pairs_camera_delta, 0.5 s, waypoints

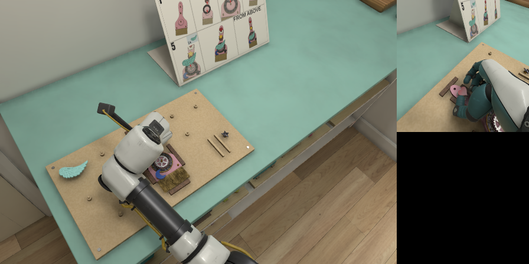R -153 4 759, -46 26 85, 56 -66 51, 15, tips 17 25 106, 17 69 108, 6 43 74, -10 40 65, -21 39 59. Base. Camera 670, 10 -55 -83

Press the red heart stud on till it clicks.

position x=+2 y=+1 z=-3 grip=-4 thumb thumb_x=+0 thumb_y=+3 thumb_z=-1 index index_x=+0 index_y=-4 index_z=-1 middle middle_x=+1 middle_y=+0 middle_z=-2 ring ring_x=+0 ring_y=+1 ring_z=-1 little little_x=+0 little_y=+1 little_z=-1 | base forward=+0 left=+1 turn_left=+0.0
